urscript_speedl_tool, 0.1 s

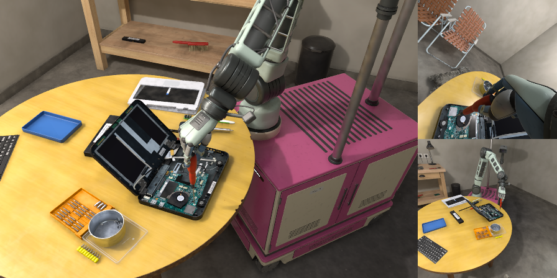R -32 581 597, -11 99 1, -76 -8 -64, 3, tips 14 32 104, 16 61 108, 5 34 54, -8 32 49, -18 32 45. Camera 1523, 0 66 75, 100 0 0

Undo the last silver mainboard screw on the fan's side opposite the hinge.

speedl(in_tool([-0.006, 0.004, 0.014, -0.01, 0.02, -0.17]), a=5)
rq_move(255)
set_thumb([0.000, 0.000, 0.000])
set_index([0.000, 0.000, 0.000])
set_middle([0.000, 0.000, 0.000])
set_ring([0.000, 0.000, 0.000])
set_little([0.000, 0.000, 0.000])
